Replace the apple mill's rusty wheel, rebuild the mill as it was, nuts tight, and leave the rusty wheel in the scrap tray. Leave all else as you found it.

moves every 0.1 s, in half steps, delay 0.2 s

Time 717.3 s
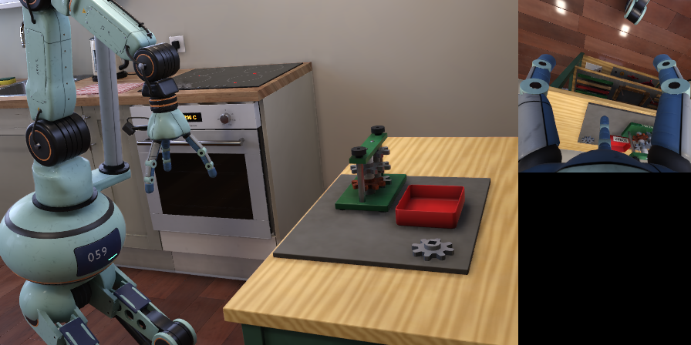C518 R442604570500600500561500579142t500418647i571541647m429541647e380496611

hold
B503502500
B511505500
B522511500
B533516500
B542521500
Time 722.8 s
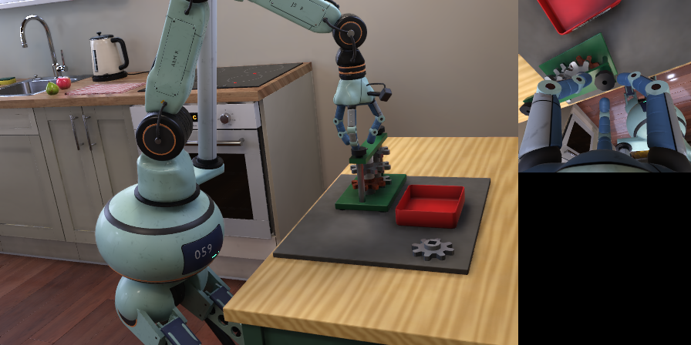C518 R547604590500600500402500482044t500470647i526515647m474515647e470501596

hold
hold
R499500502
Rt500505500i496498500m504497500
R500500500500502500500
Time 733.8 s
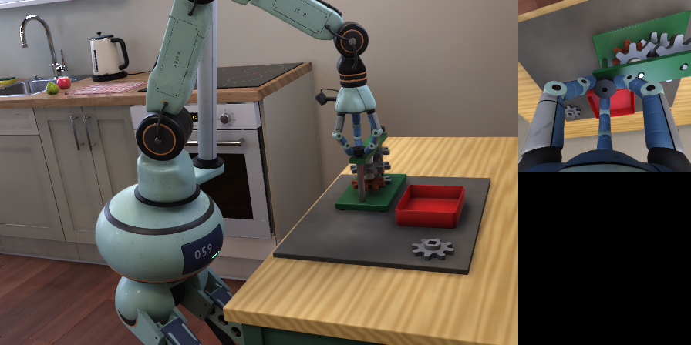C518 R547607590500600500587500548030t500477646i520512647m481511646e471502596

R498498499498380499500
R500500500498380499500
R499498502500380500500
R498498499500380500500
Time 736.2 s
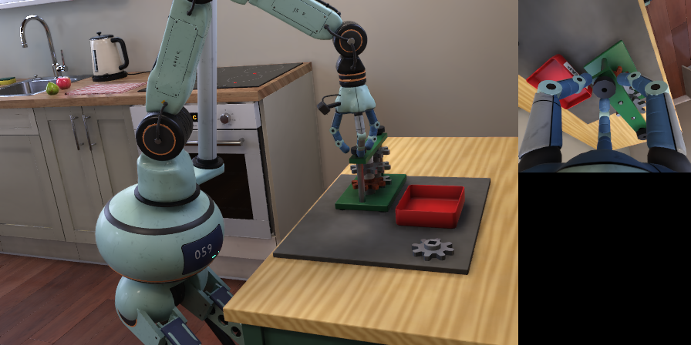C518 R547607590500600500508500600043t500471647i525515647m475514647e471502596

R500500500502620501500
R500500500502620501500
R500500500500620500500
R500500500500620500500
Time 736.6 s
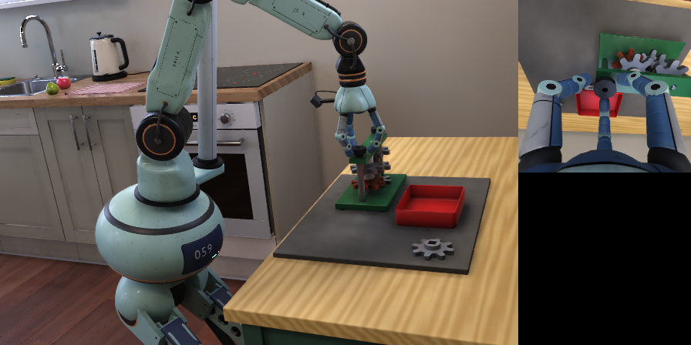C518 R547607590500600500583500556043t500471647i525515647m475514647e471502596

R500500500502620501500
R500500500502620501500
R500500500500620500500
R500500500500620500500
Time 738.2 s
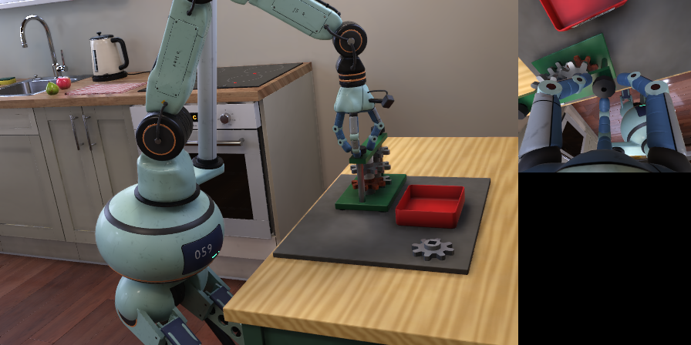C518 R547607590501600500402501479043t500471647i525515647m475514647e471502596

hold
R500500500502500501500t500505500i495497500m505497500
R500500500502502501500
Rt500505500i495497500m505497500
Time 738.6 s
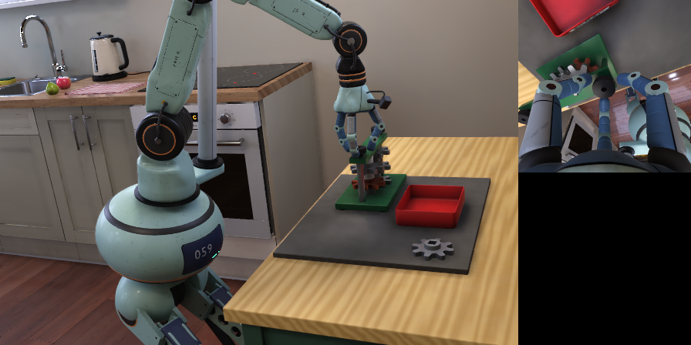C518 R547607590500600500401500484043t500471647i525515647m475514647e471502596

Rt500501500i495497500m505497500
Ri495497500m501500500
R500500500500492500500t500504498i497498498m504498498
R500500500500450500500t500509497i492495496m509495496
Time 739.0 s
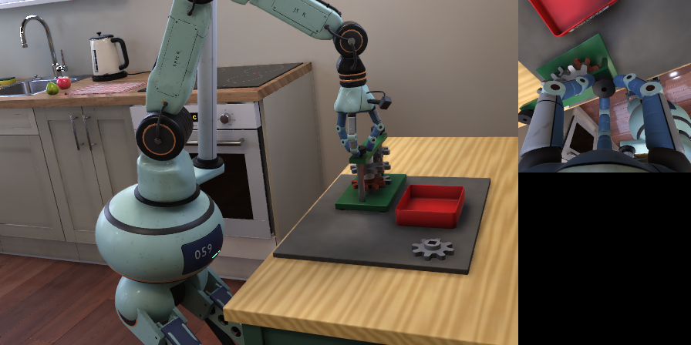C518 R547607590500600501401500485033t500474647i520512647m479512648e471502596

R500500500498406499500t500511496i489494494m512493494
R500500500498386499500i489493494m512493494
R499500502500380500500t500511496i488492494m514492494
R499500502500378500500t500512495i486491493m515492493
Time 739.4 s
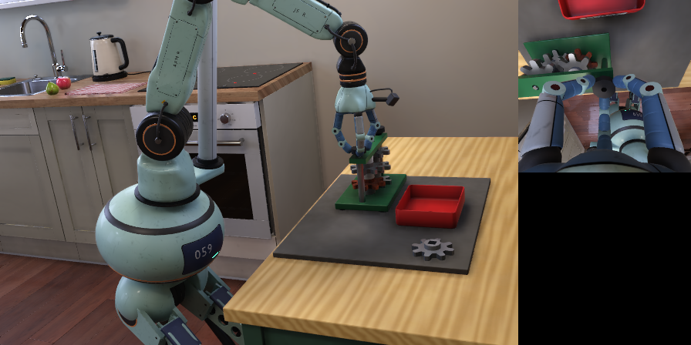C518 R547607590500600500419500442030t500476647i519511647m480511647e471502596

R500498500500378500500t500513495m515491493
R500498500500380500500
R499500502500382500500
R499500502500380500500
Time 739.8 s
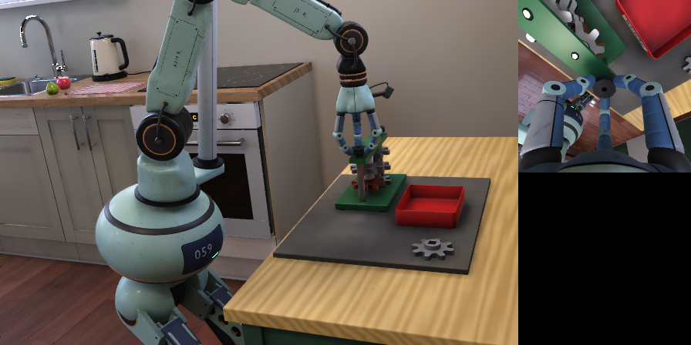C518 R547607590500600500495500400030t500476646i519511646m481511646e471502596

R498498499500380500500
R498498499500380500500t500512495i485490492
R498500499500382500500
R500500500500382500500
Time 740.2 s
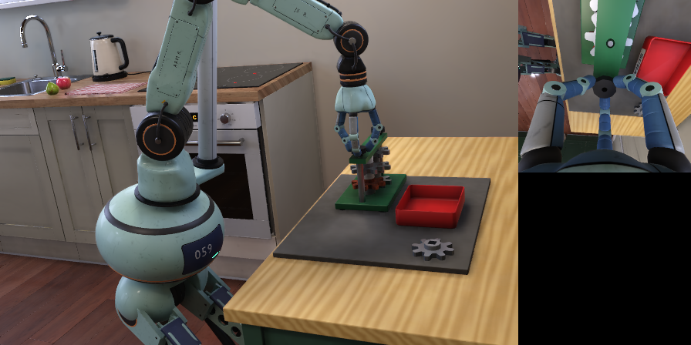C518 R547607590500600500576500435030t500477646i519512647m481512646e471502596

R500498500500380500500
R498498499500380500500
R498500499500382500500
R498500499500380500500
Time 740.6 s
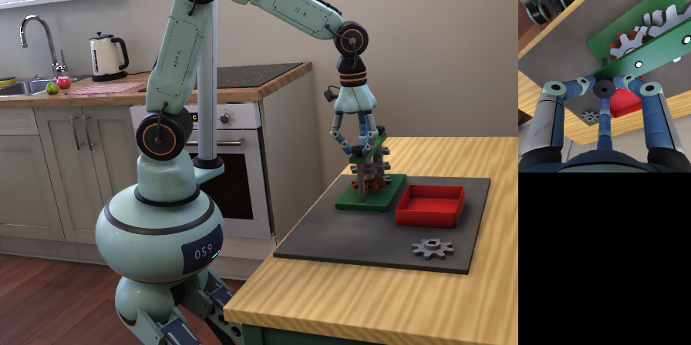C518 R547607590500600500598500518030t500477646i519512646m481512647e471502596

R498498499500380500500
R500498500500380500500
R500498500500380500500
R498498499500380500500
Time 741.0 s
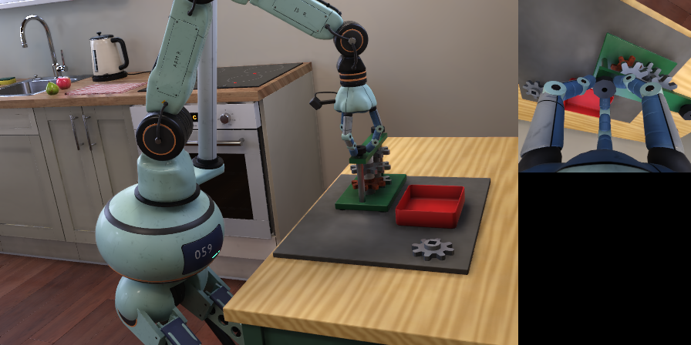C518 R547607590500600500547500588030t500477646i519512646m481512647e471502596

R498498499500380500500
R500498500500378500500
R500498500501380498500
R500498500501380498500
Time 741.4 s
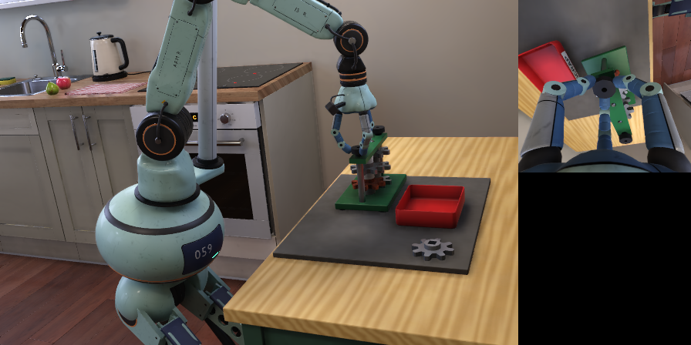C518 R547607590500600500461500592030t500477646i519512646m480512647e471502596

R500498500500388500500i486489492m515490492
R500500500500430500500
R500500500500474500500
hold
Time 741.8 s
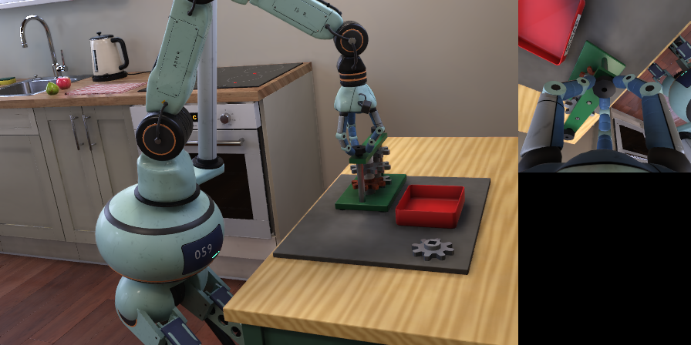C518 R547607590500600500406499533030t500477646i519511646m481511647e471502596

hold
R500498500500500500500t500509497i489492495m511492495
R500498500500498500500t500503499i496497498m504497498
Rt500499500i501501500m499501500
R500500500500508500500t500497500i503502500m497502500
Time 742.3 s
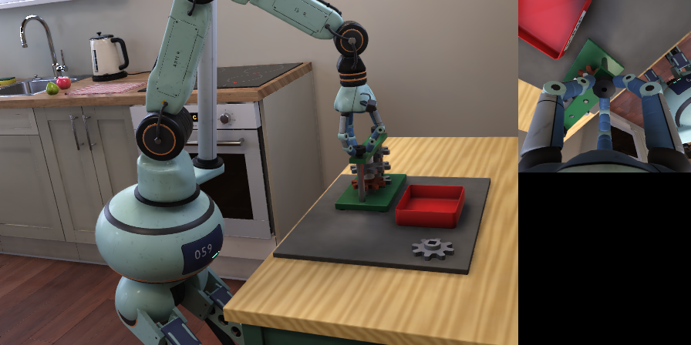C518 R547607590500600500404500528030t500476647i519511647m480511647e471502596

R500500500500550500500t500495500i504502500m496502500
R500500500500594500500t500495500i505503500m495503500
R500500500500616500500t500498500i504502500m496502500
R500500500499618502500m498501500
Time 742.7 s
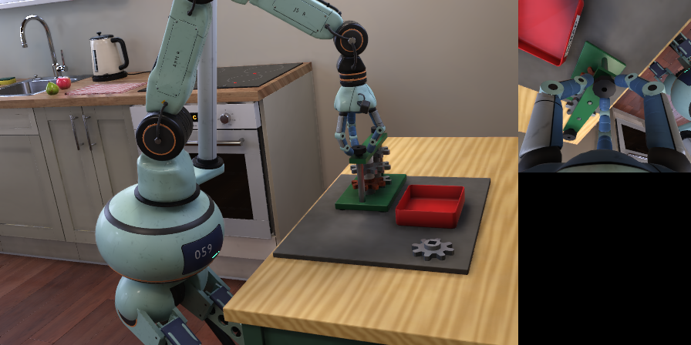C518 R547607590500600500414500551038t500472647i522513647m477513647e471502596

R500500500499620502500
R500500500500620500500
R500500500500618500500
R500500500500618500500
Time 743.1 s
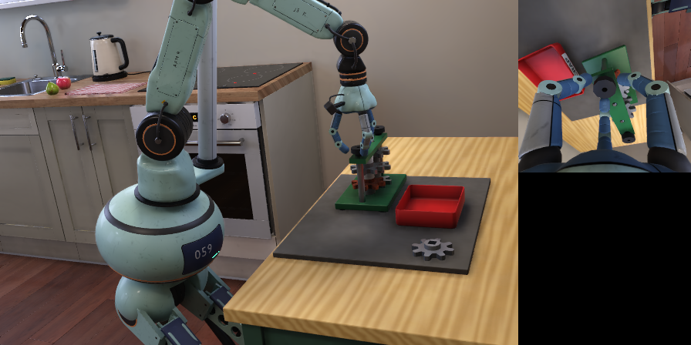C518 R547607590500600500486500599043t500471647i526515647m474515647e471502596

R500500500500622500500
R500500500502622501500
R500500500502620501500
R500500500500618500500
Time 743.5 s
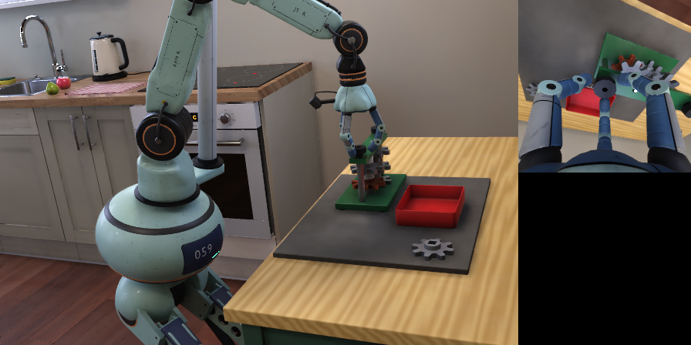C518 R547607590500600500569500573044t500471647i526515647m474515647e471502596

R500500500500618500500
R500500500500620500500
R500500500500620500500
R500500500500620500500
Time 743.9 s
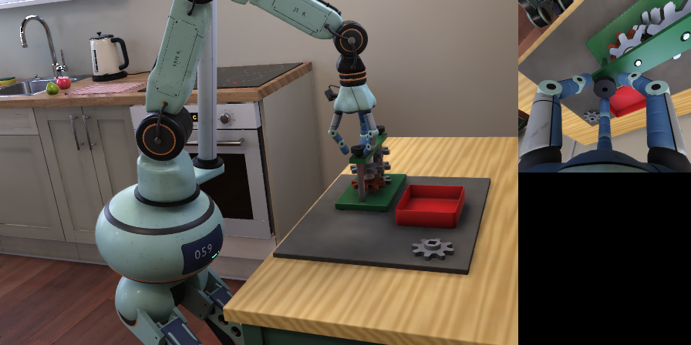C518 R547607590500600500600500492044t500471647i526515647m474515647e471502596

R500500500500622500500
R500500500502620501500
R500500500502620501500
R500500500500620500500
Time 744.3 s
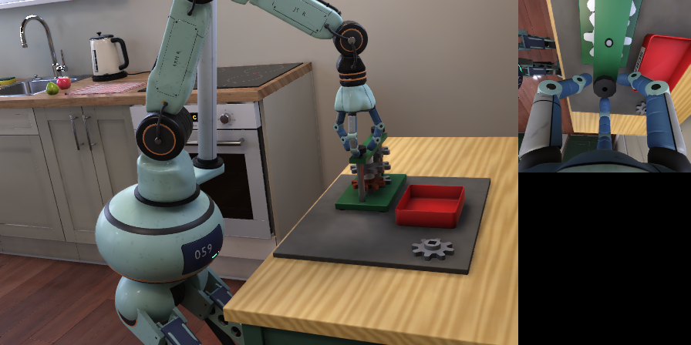C518 R547607590500600500556500417044t500471647i526515647m474515647e471502596

R500500500500618500500
R500500500500620500500
R500500500499620502500
R500500500499620502500
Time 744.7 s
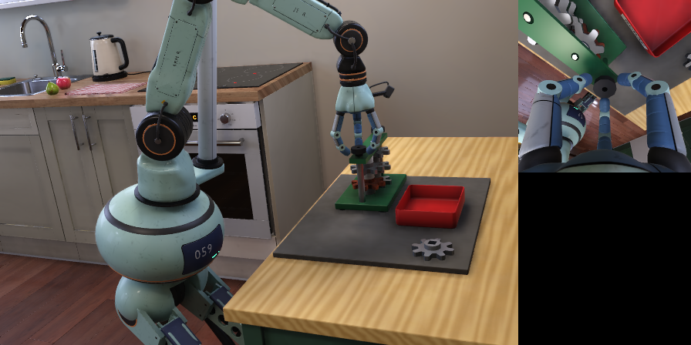C518 R547607590500600501470501404044t500471647i526515647m474515647e471502596

R500500500500620500500
R500500500500612500500
R500500500500570500500
R500500500500526500500
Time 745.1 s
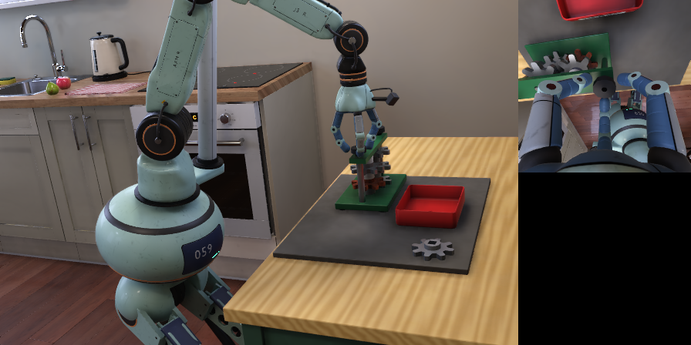C518 R547607590500600500407500464044t500471647i526515647m474515647e471502596

hold
hold
Rt500505500i496497500m505497500
R500500500500502500500
Rt500505500i496497500m505497500
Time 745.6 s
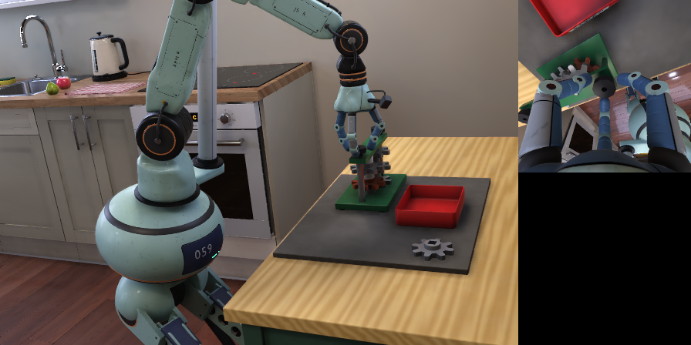C518 R547607590500600500401500484044t500471647i526515647m474515647e471502596

Rt500505500i495497500m505497500
Rt500501500i495498500m501499500
R500500500500492500500i498499500
R500502500500450500500t500506497i494497497m508495496
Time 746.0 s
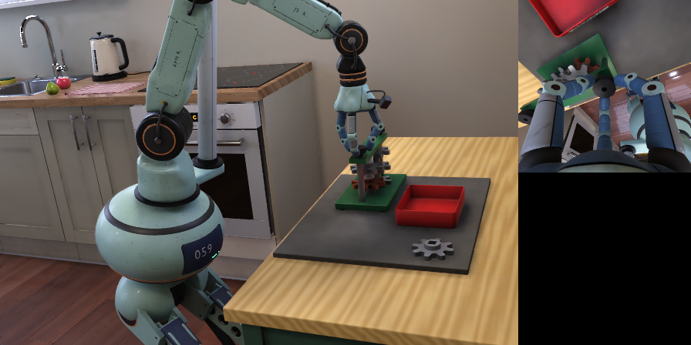C518 R547607590500600500401500485033t500476647i521512647m479512647e471502596

R500502500500406500500t500510496i490494495m513493494
R499500502500386500500t500511496i489493495m514493494
R499500502500380500500t500512496i488492494m515492494
R499500502500378500500t500513495i487491493m515491493
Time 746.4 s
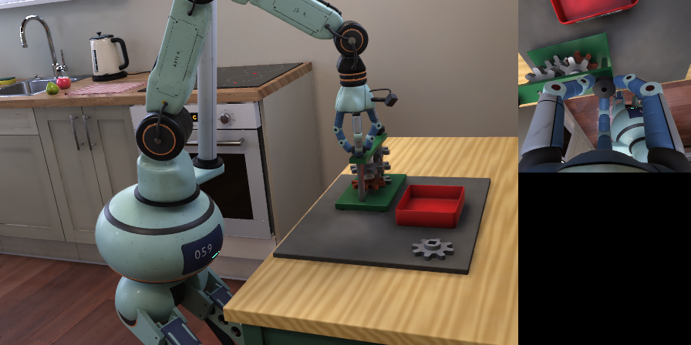C518 R547607590500600500413500451031t500476647i519512647m479512647e471502596

R498500499500380500500i485491492m516490492
R498500499501380498500
R497500501501380498500
R497500501500380500500
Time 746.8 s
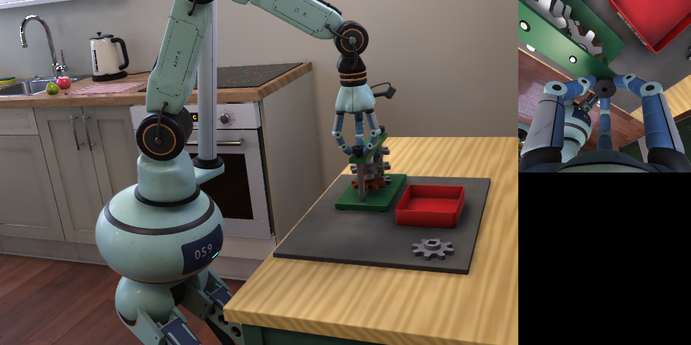C518 R547607590500600500484500401030t500477647i520511646m481512647e471502596

R500498500500380500500
R500498500500380500500
R498500499500380500500
R497500501500380500500
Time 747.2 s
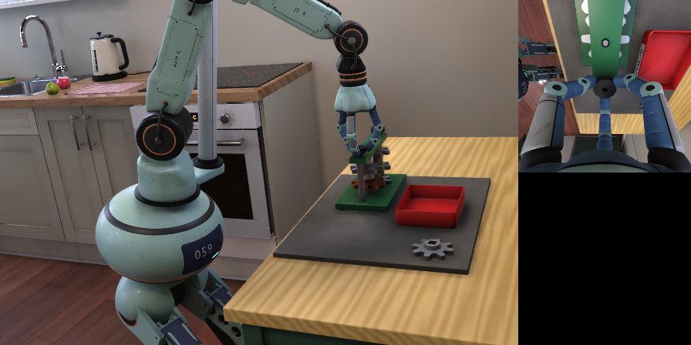C518 R547607590500600500568500426030t500477647i519512646m481512647e471502596

R497498501500382500500
R498498499500380500500
R500500500500378500500i486489492m515489492
R500500500500378500500
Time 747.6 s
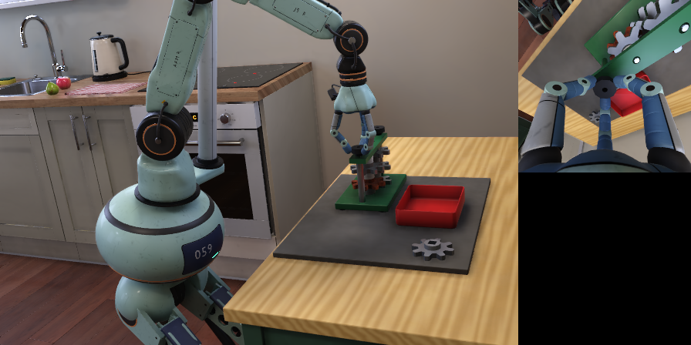C518 R547607590500600500600500506030t500478646i519512646m480512647e471502596

R498498499500380500500
R498498499500380500500
R498500499500378500500
R498500499501380498500
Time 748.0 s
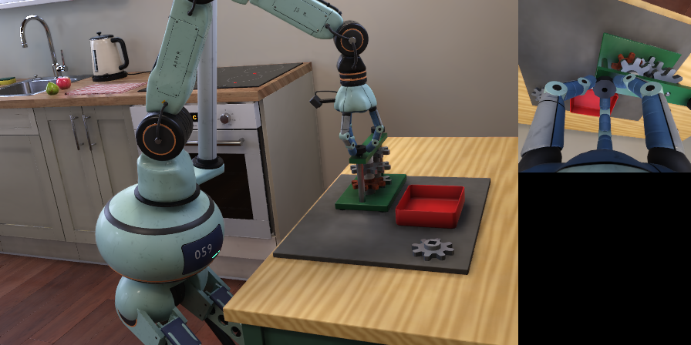C518 R547607590500600500557500582030t500478646i519511646m480512647e471502596

R498498499500382500500
R500498500500378500500
R500500500500380500500
R498498499500380500500
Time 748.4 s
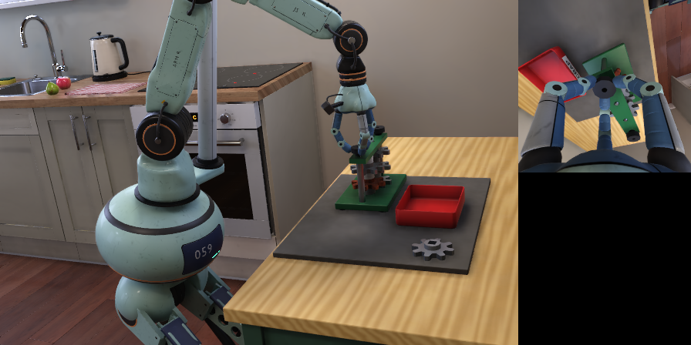C518 R547607590500600500471500596030t500478647i519511646m480512647e471502596

R499498502500390500500
R500500500500430500500
hold
R500498500500496500500t500511496i489492495m513491494
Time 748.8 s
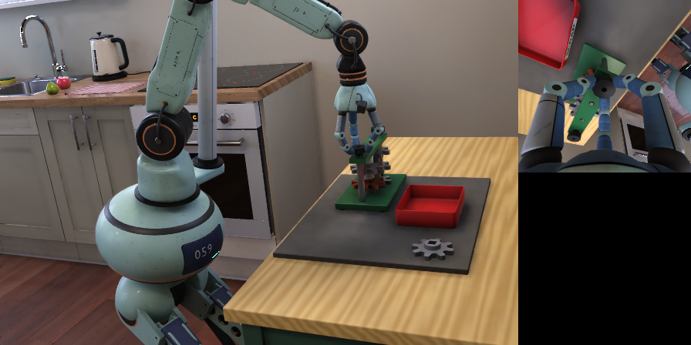C518 R547607590500600500408500540030t500477647i519511646m480511647e471502596

Rt500509496i492493496m511492495
Rt500507497i494495497m508494496
R500500500500498500500t500503499i498498499m503498499
Rt500499500i501500500m499501500
Rt500497500i502501500m498502500
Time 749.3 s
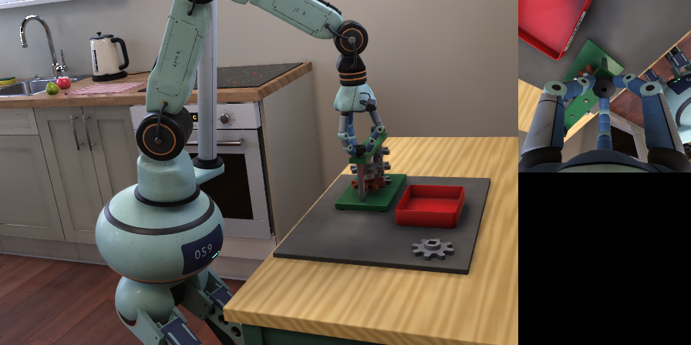C518 R547607590500600500404500529030t500477647i519511646m480511647e471502596

R500500500500508500500t500495500i504502500m496502500
R500500500500546500500t500495500i505503500m495503500
R500500500500588500500t500497500m497502500
R500500500500610500500
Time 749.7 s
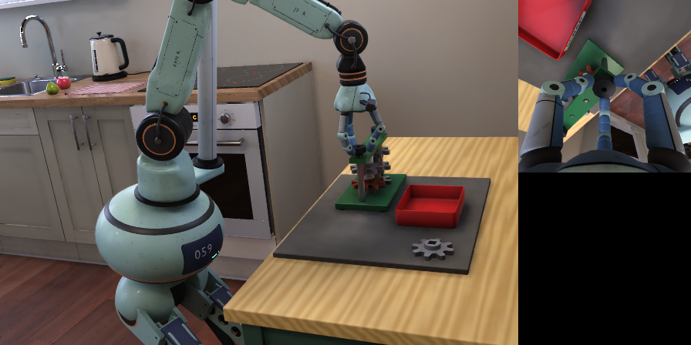C518 R547607590500600500405500530036t500473647i522512646m477513647e471502596

R500500500500616500500
R500500500500614500500
R499500502500612500500
R500500500500614500500
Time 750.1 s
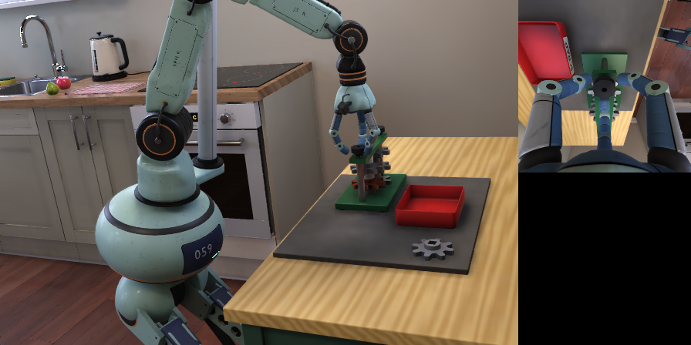C518 R547607590500600500451500587044t500470647i526515647m474515647e471502596

R500500500502614501500
R500500500502614501500
R500500500500614500500
R500500500500614500500
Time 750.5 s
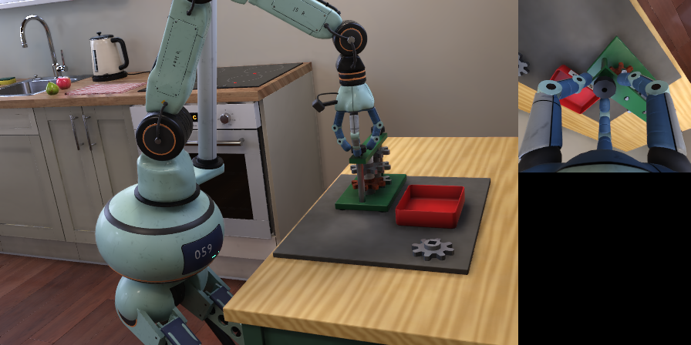C518 R547607590500600500532500595044t500470647i526515647m474515647e471502596

R500500500500614500500
R500500500502614501500
R500500500502614501500
R500500500500612500500
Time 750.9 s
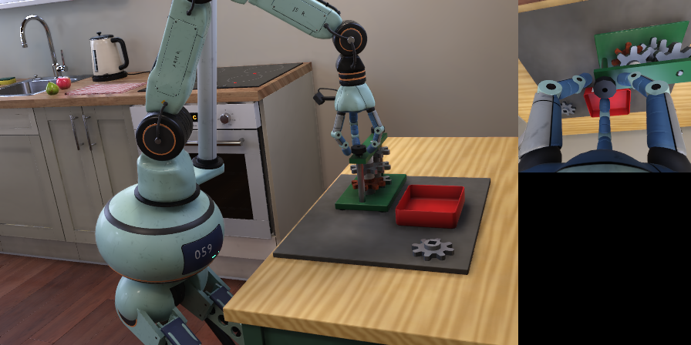C518 R547607590500600500593500537044t500470647i526515647m474515647e471502596

R500500500500614500500
R500500500500614500500
R500500500500608500500
R500500500500566500500
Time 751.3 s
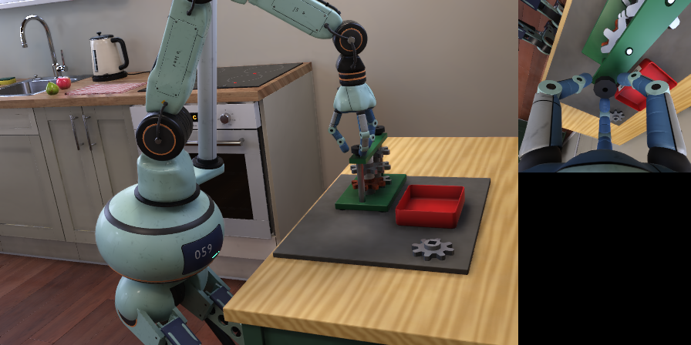C518 R547607590500600500589500455044t500470647i526515647m474515647e471502596

R500500500500524500500
hold
hold
R500500500500502500500t500506500i496498500m505497500
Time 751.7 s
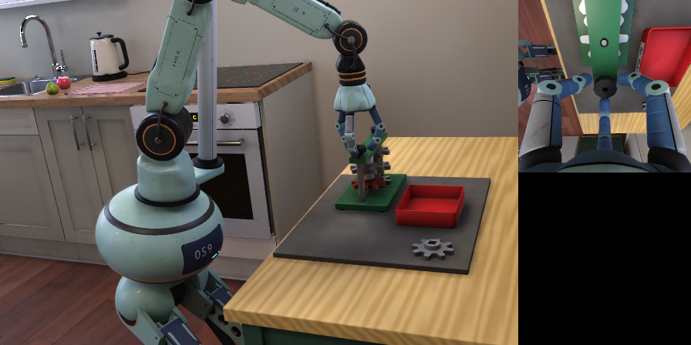C518 R547607590500600500555500417044t500470647i526515647m474515647e471502596

hold
Rt500506500i496498500m505497500
Rt500506500i496497500m505497500
Rt500501500i496497500m503498500
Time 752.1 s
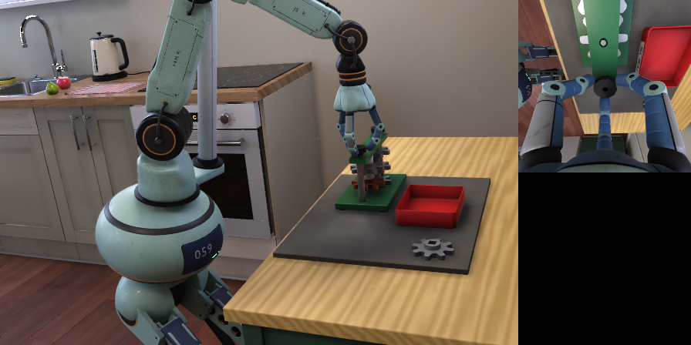C518 R547607590500600500555500416035t500475647i523513647m478513647e471502596

R500500500502492501500t500503499i497498499m504498498
R500500500500454500500t500507496i492495496m509494495
R500500500500412500500t500512494i487492493m515491492
R500500500500392500500t500513495i485491493m517491492
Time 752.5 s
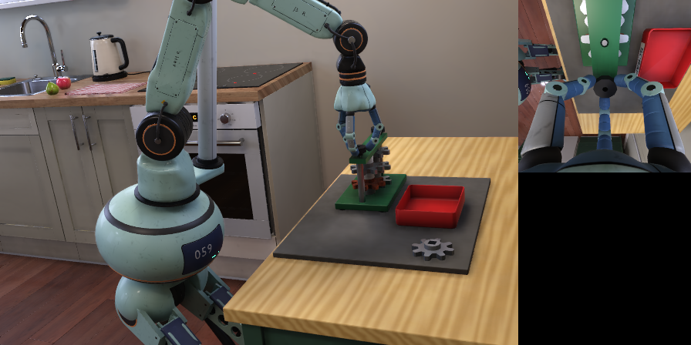C518 R547607590500600500560500420032t500477647i521512647m479512647e471502596

R500498500500388500500t500512495
R500498500500388500500
R502498501500388500500
R502498501500386500500
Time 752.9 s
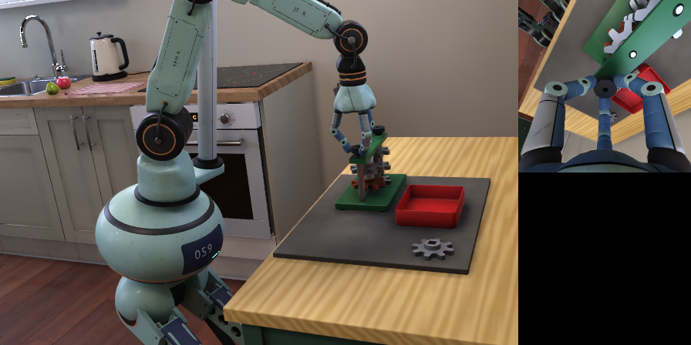C518 R547607590500600500599500487030t500478646i520512646m480511647e471502596

R502498501500386500500
R499496502500388500500
R499496502501386498500
R499496502501388498500
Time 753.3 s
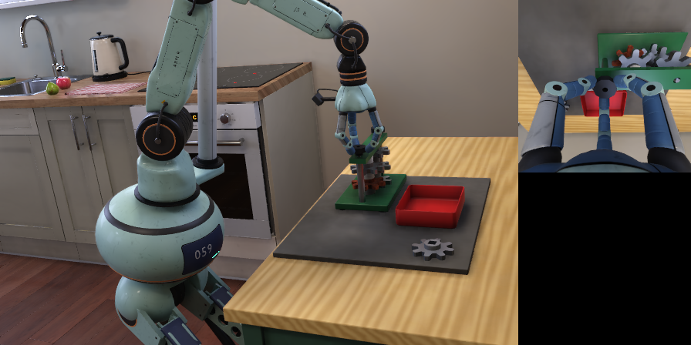C518 R547607590500600500576500565030t500478646i520512646m480511647e471502596

R499498502500388500500
R500500500500386500500
R500500500500388500500
R499498502498386499500
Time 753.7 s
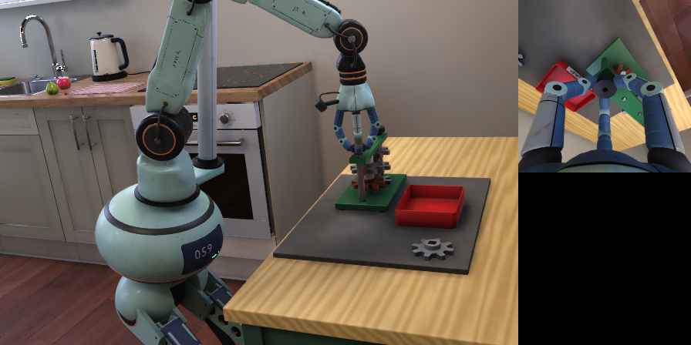C518 R547606590500600500502500600030t500478646i520511646m480511647e471502596

R499498502498388499500
R500500500500388500500
R500500500500396500500
R500500500500434500500
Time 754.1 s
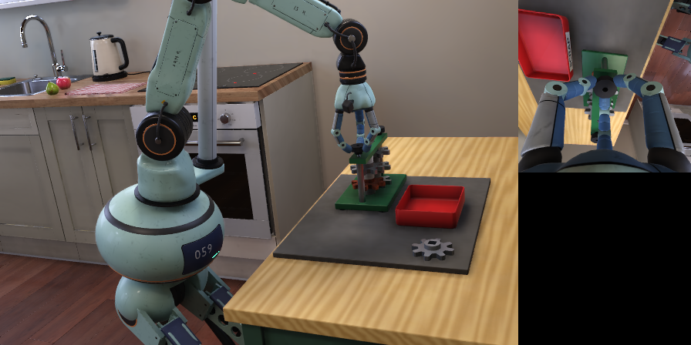C518 R547606590500600500426500567030t500478646i521511646m480511647e471502596

R500498500500476500500
R500500500t500510496i487494494m514493494
Rt500508497i489495495m512495495
R500498500
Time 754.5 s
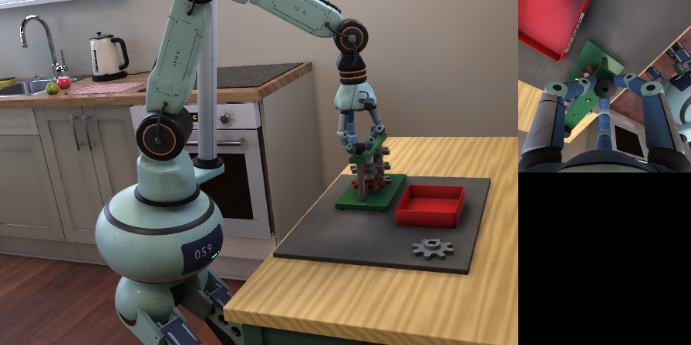C518 R547606590500600500406500533030t500478646i521511646m480511647e471502596

R498484499i489495495m511494495
R498470496500506500500
R497464486500538500500
R495466471500574500500
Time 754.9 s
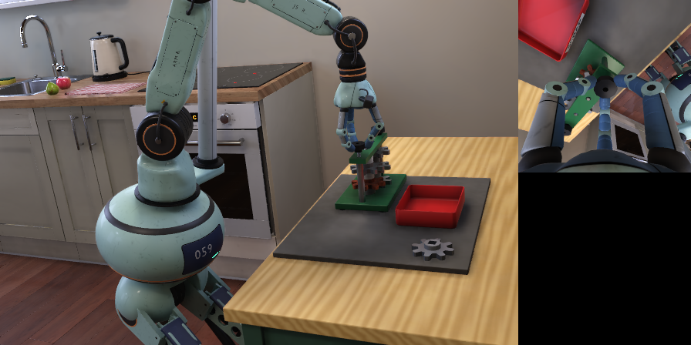C518 R547604590500600500406500534030t500478646i521512646m480512647e470502596

R494478462500594500500
R495494461500604500500t500509496i487494494m513493494
R495512461500606500500t500510496i486493493m514493493
R494528458502606501500m515492493
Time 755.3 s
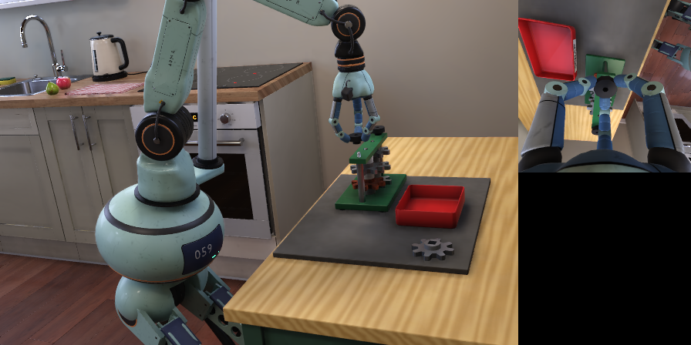C518 R546598584500600500439500579030t500478646i521512646m480512647e467500596

R493554460501606503500
R493576460499606502500
R495590461497602501500
R493598460498602499500
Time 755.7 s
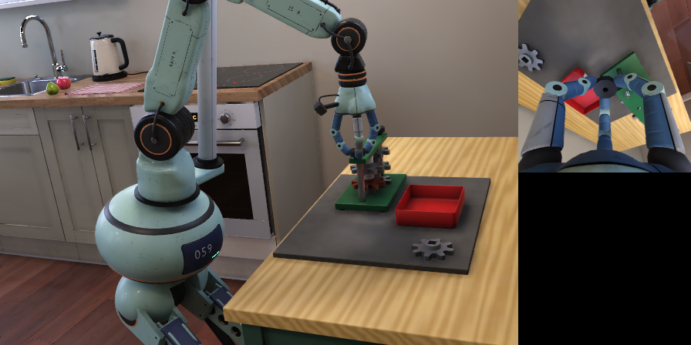C518 R544606575499600501514499599030t500478646i521512646m480512647e469502593

R494600462500598500500
R494596465500590500500
R497584476498566499500
R497570486498540499500
